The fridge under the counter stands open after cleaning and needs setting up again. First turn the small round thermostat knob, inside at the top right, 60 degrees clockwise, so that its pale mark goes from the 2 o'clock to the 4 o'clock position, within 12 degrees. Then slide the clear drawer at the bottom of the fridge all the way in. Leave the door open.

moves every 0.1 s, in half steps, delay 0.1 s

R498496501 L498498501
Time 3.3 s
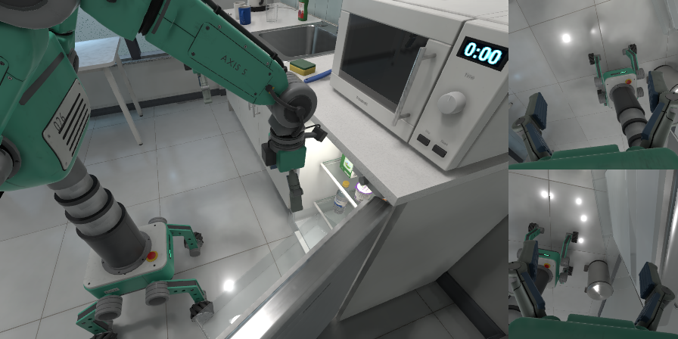C543 R515602351500600500527500404116e448497331 L458590448500600500527500404116e392482459

B502504506
B506513520
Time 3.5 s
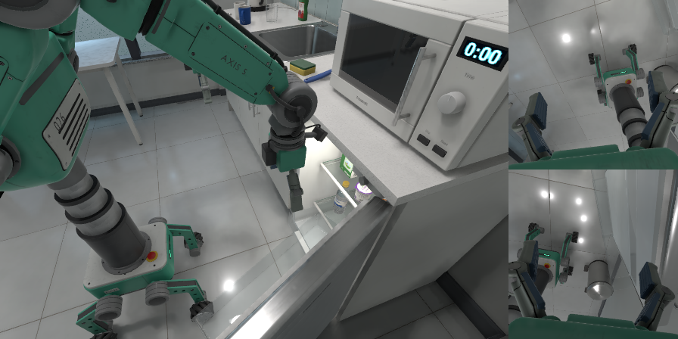C543 R516602354500600501529501404116e449497332 L457590450500600501529501404116e392482460

B512525537
L496500515 B516536551
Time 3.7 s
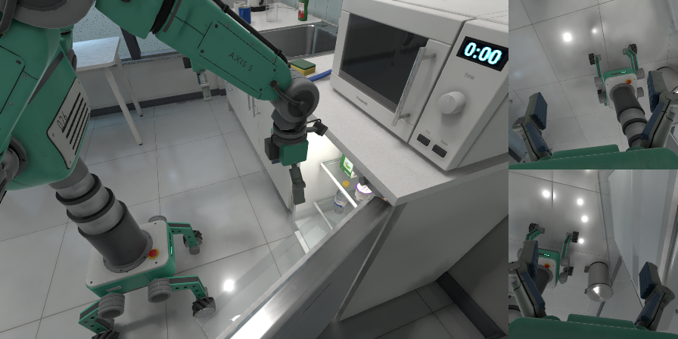C543 R519602370500600501535501406116e452497342 L454590462500600501535501406116e389482467

B518542559
B519542561
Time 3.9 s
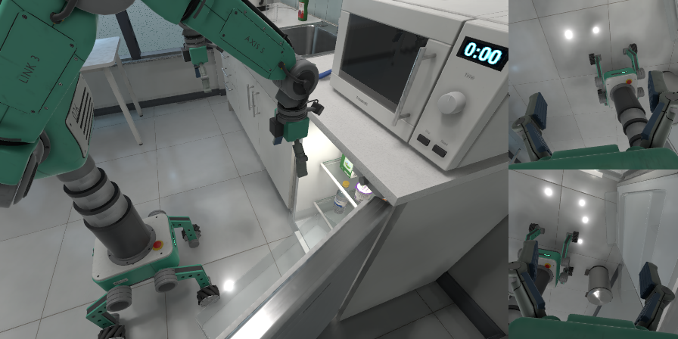C543 R520602397500600500543500410116e456497362 L448590483500600500543500410116e382482480

B517537556
B513528543
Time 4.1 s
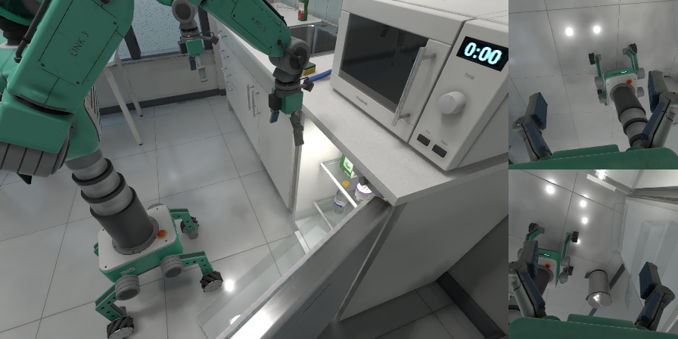C543 R519601420500600499550499414116e459497380 L440591500500600499550499414116e375482491

B508515526
hold
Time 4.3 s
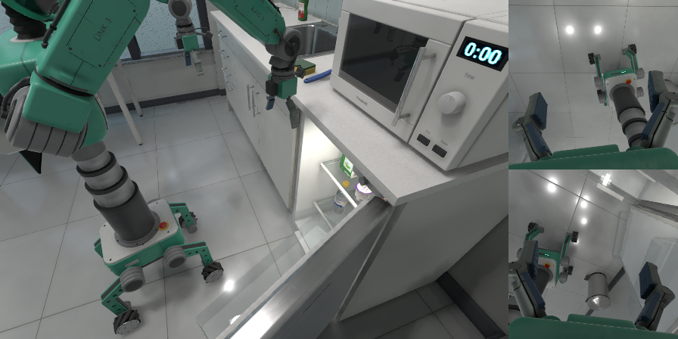C543 R519601428500600499553499415116e461497388 L437590505500600499553499415116e372482495

hold
R504502485
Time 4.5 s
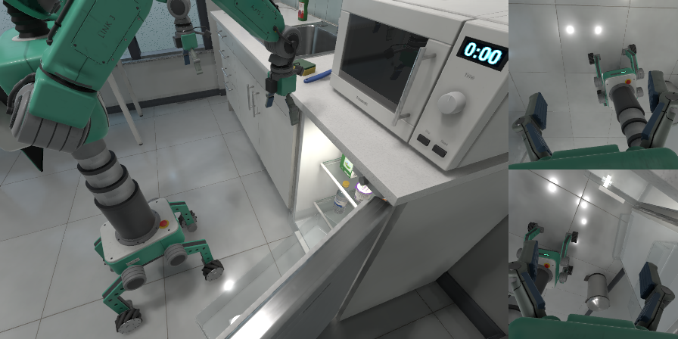C543 R520602425500600500553500415116e462497387 L439590502500600500553500415116e373482494

hold
hold
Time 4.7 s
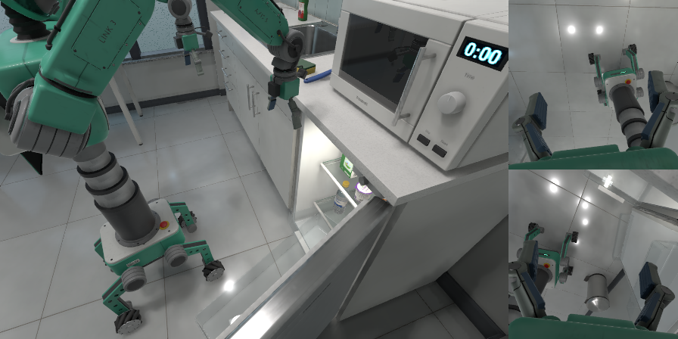C543 R520602424499600500553501415116e462497387 L439590501500600500553501415116e373482494

hold
hold
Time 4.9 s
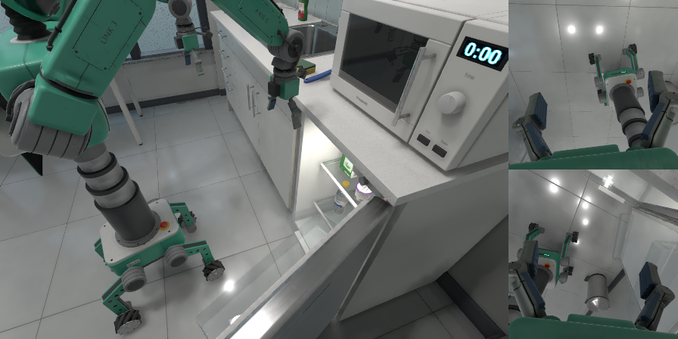C543 R520602425500600500553500415116e461497387 L439590502500600500553500415116e372482495

hold
hold
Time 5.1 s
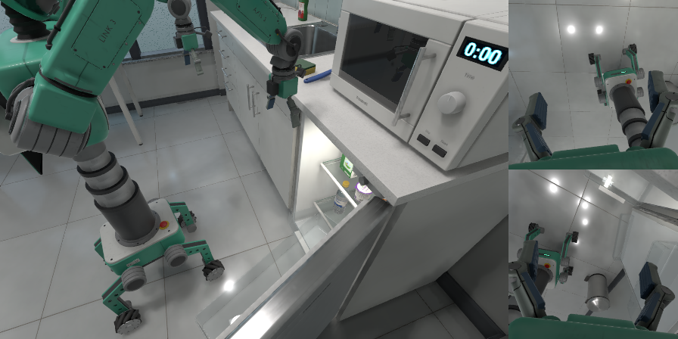C543 R519602426500600500553500415116e461497388 L438590503500600500553500415116e372482495

hold
R506508484508504490460 B500500500
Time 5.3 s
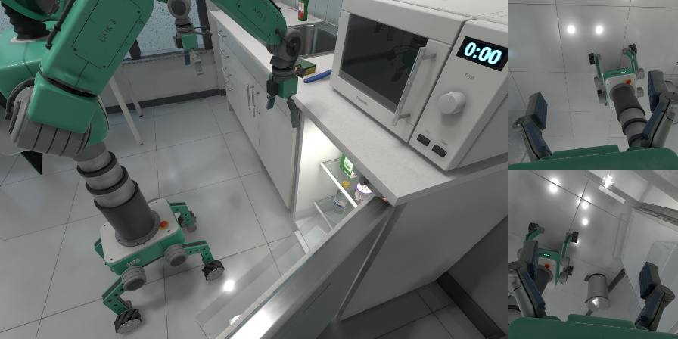C543 R520602425500600500553500415116e461497388 L438590503500600500553500415116e372482495

R514518471515510480460
R519522461519514475460
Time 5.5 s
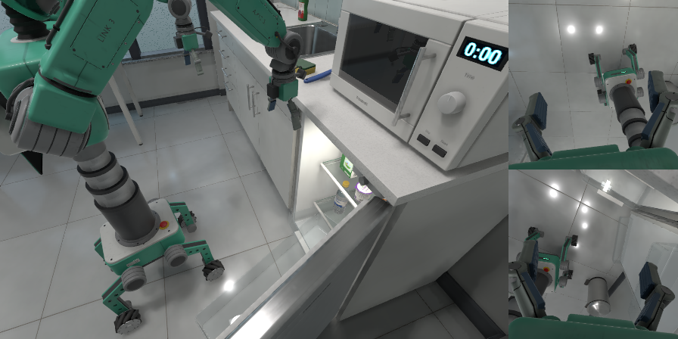C543 R522605421509599507549502413116e461496385 L438590503500600500553500415116e372482495

R523524458520514472500
R523528456521516471500
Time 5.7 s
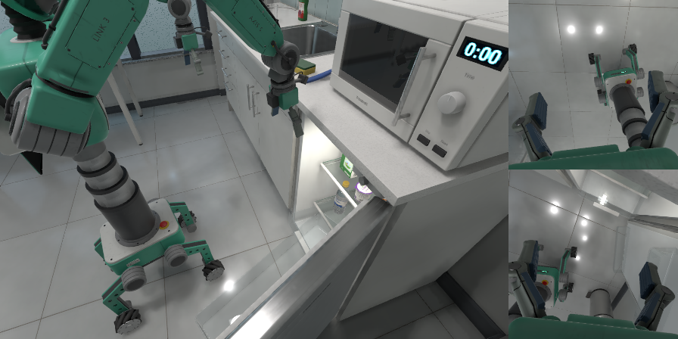C543 R525608417520597514544504410092e462495381 L438590503500600500553500415116e372482495

R524526457521516471460
R524526457521514471468
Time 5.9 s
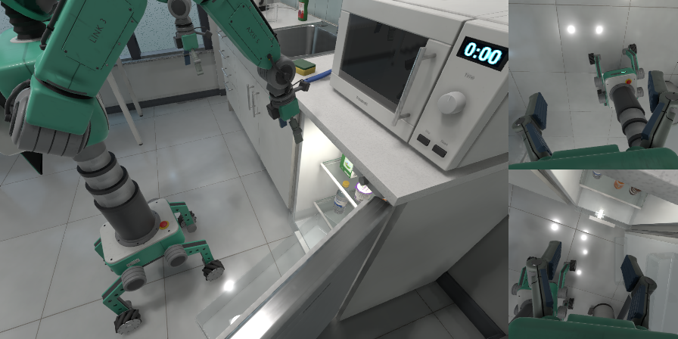C543 R527611413528594519540506409076e463494376 L438590503500600500553500415116e372482495

R525526459520514469500
R527526458520516469500
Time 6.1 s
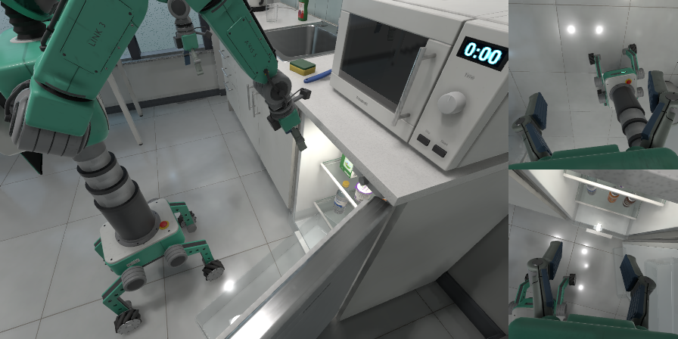C543 R530614409539589524536509407073e466496372 L438590503500600500553500415116e372482495

R526524460521516471500 L497498502
R526524460521514471500
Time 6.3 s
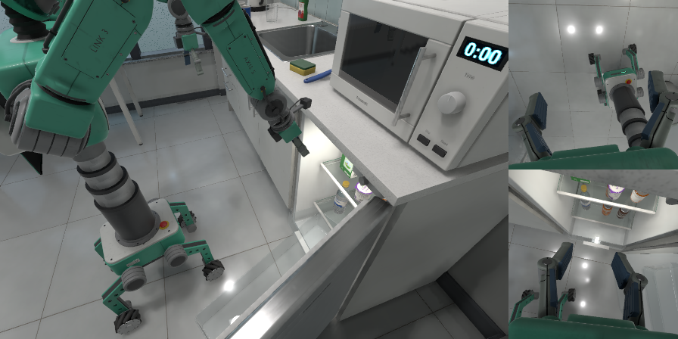C543 R534618403553580530531515406046e469499367 L438590503500600500553500415116e372482495

R529524461521514471500
R530524463523516470500
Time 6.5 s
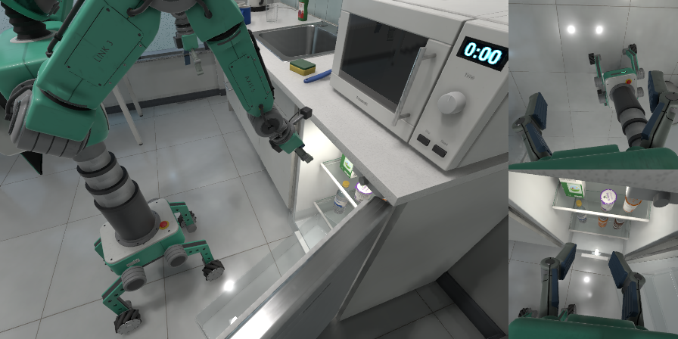C543 R537620400560573532529518406046e474503361 L438590503500600500553500415116e372482495

R529524464523516470500
R529524464521514471500
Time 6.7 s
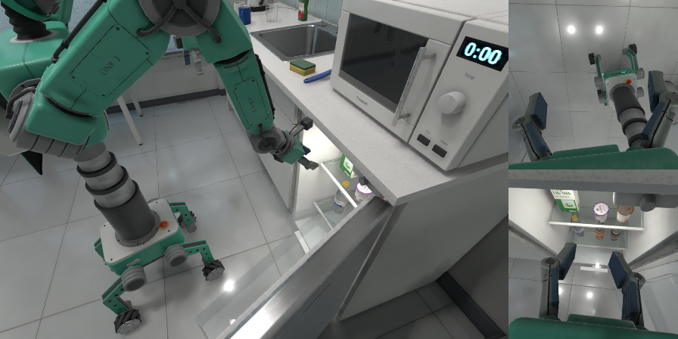C543 R541624395571561535524525406046e479510355 L438590503500600500553500415116e372482495

R531522464520514469500
R534522468520516469500
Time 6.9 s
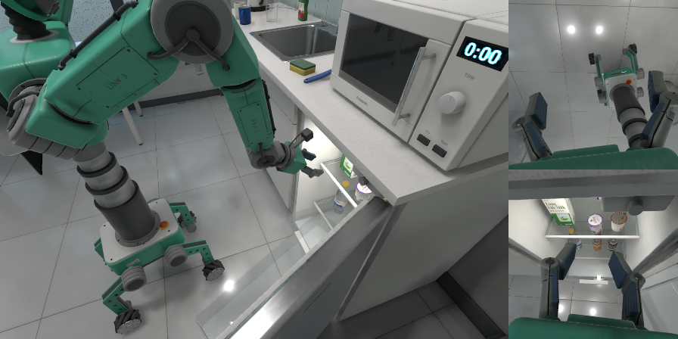C543 R544626392577553535523528407046e483518349 L438590503500600500553500415116e372482495

R535520469521516471500
R536520471523514470500
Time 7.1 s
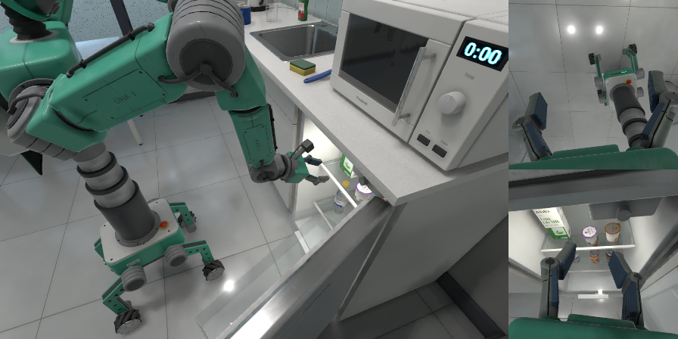C543 R548629389584542534520533408046e486526346 L438590503500600500553500415116e372482495

R540518473523514470500
R544518475521516471500
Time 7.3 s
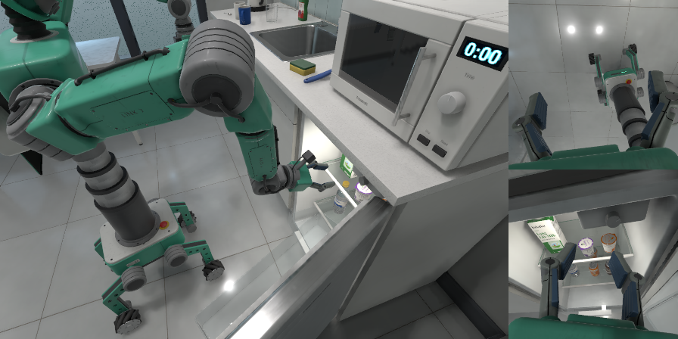C543 R554632385591526531519540411046e489536343 L438590503500600500553500415116e372482495

R545516481521514471500
R544512490518512473500
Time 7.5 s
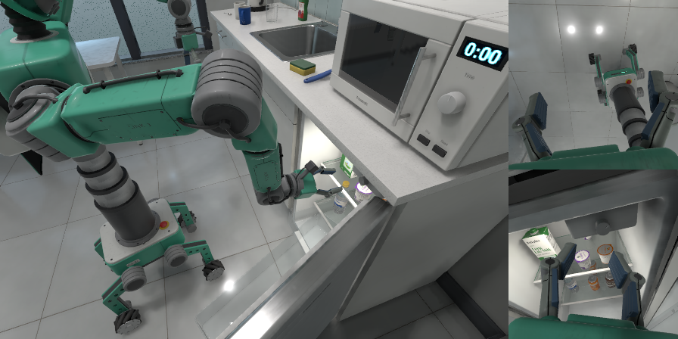C543 R559634383595514528519545413046e491544343 L438590503500600500553500415116e372482495

R540508495514510478500
R523502502509506489500
